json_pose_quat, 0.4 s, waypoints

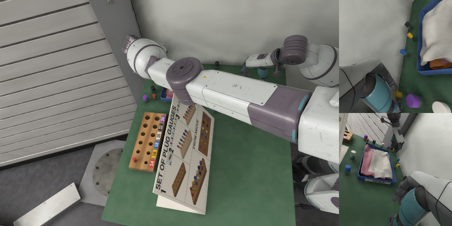R 442 -101 88, 0 -1 -100, 100 9 0, 36, tips 21 29 154, 30 86 154, 6 86 154. L 917 82 44, 35 -9 -93, 24 97 0, 14, tips 21 -34 153, 23 -82 155, 9 -54 93. Base. Camera 122 564 945, 47 -27 -84, -68 -72 -14
{"right": {"position": [0.442, -0.101, 0.088], "rotation": [0.003, 0.676, 0.737, -0.005], "gripper": 0.036, "thumb": [0.021, 0.029, 0.154], "index": [0.030, 0.086, 0.154], "middle": [0.006, 0.086, 0.154]}, "left": {"position": [0.917, 0.082, 0.044], "rotation": [0.180, 0.117, 0.976, -0.023], "gripper": 0.014, "thumb": [0.021, -0.034, 0.153], "index": [0.023, -0.082, 0.155], "middle": [0.009, -0.054, 0.093]}, "base": [0.000, 0.000, 0.000]}

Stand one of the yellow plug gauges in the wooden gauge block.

{"right": {"position": [0.443, -0.102, 0.088], "thumb": [0.022, 0.029, 0.153], "index": [0.030, 0.086, 0.155], "middle": [0.006, 0.086, 0.155]}, "left": {"position": [0.917, 0.082, 0.043], "rotation": [0.180, 0.115, 0.977, -0.021], "gripper": 0.013, "middle": [0.009, -0.055, 0.093]}, "base": [-0.001, 0.000, 0.000]}
